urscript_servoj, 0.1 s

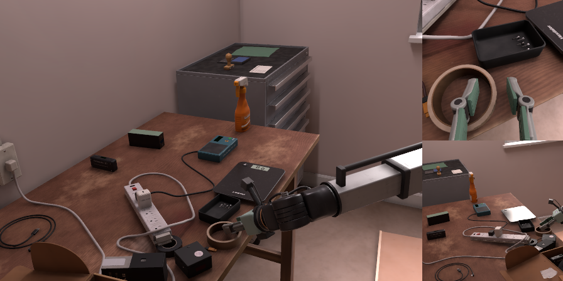R joints 0 86 187 155 -54 -72 -98, 914 -170 25, 28 -77 -57, -94 -34 0, 40. Torso joints 519. Base. Camera 1261 694 694, -29 -86 -41, -94 34 -5
servoj([-0.0073, 1.5036, 0.187, 0.155, -0.9501, -1.2550, -1.7164])
rq_move(149)
set_torso([0.519])
set_base([0.000, 0.000, 0.0000])

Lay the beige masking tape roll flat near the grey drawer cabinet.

rq_move(234)
set_base([0.000, 0.000, -0.0001])
